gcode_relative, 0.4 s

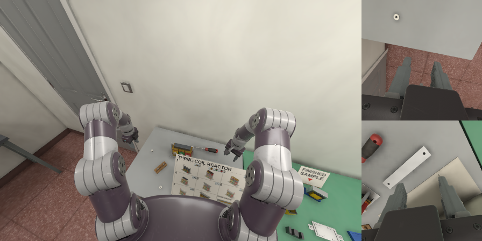R 425 -291 186, 0 0 -100, -66 -76 0, 55. L 453 341 225, 0 0 -100, -97 23 0, 36. Base. Camera 19 4 905, 70 5 -71, 6 -100 0

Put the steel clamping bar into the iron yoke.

T1 G91 G1 X0.1 Y-0.3 Z-0.1 A0.1 B-0.1 C0.0 S55.3
T2 G91 G1 X0.1 Y-0.3 Z0.0 A0.1 B-0.1 C0.0 S35.7
M100 (base) -21.6 -9.9 0.0
